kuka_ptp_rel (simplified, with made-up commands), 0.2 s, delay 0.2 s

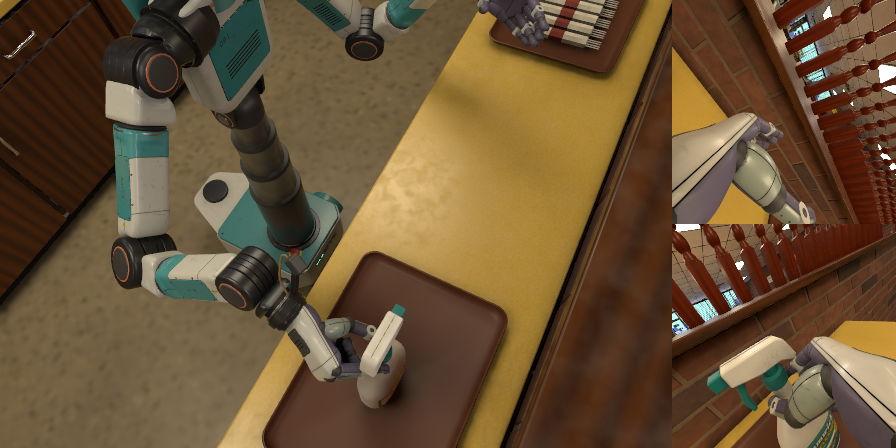R joints 16 47 9 111 32 -58 90, 598 -413 200, 74 48 -48, 54 -84 0, 7, tips 16 29 122, 16 70 123, 7 32 70, -8 28 65, -17 31 56. L joints 25 17 17 119 64 -71 85, 553 201 294, 33 -93 14, -90 -27 35, 93, tips 15 10 122, 21 -103 119, 4 -105 123, -13 -106 119, -28 -102 98. Torso joints 404. Camera 698 -546 926, -32 35 -88, 87 49 -12

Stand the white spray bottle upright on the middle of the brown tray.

R: PTP_REL {A1 -0.66, A2 0.16, A3 0.61, A4 0.33, A5 0.32, A6 0.04, A7 -0.09}
R: GRIP(16.9)
R: SET_thumb({thumb_x 0.1, thumb_y -8.3, thumb_z 0.3})
R: SET_index({index_x 0.0, index_y 6.9, index_z -0.5})
R: SET_middle({middle_x 0.0, middle_y 0.5, middle_z 5.2})
R: SET_ring({ring_x 0.0, ring_y -0.1, ring_z 2.2})
R: SET_little({little_x 0.3, little_y -0.5, little_z 3.5})
